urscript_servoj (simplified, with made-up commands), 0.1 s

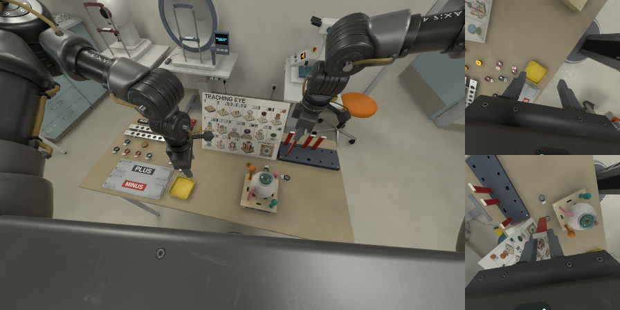R joints 115 26 -117 110 -68 15 -77, 498 -201 1158, 0 -1 -100, -93 36 -1, 22. L joints 105 25 -112 135 -70 0 116, 378 175 1098, -1 0 -100, -99 -15 1, 63. Torso joints 898. Base. Camera 120 5 1581, 54 4 -84, 7 -100 0
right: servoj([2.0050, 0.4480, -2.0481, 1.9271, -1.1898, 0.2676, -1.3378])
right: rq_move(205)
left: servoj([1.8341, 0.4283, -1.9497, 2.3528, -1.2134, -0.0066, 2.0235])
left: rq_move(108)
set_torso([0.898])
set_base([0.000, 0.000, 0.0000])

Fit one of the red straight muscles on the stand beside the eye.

right: servoj([2.0500, 0.3900, -1.9840, 2.1251, -1.1685, 0.2656, -1.5308])
right: rq_move(225)
left: servoj([1.8337, 0.4283, -1.9500, 2.3534, -1.2136, -0.0081, 2.0238])
left: rq_move(106)
set_base([0.000, 0.000, -0.0001])
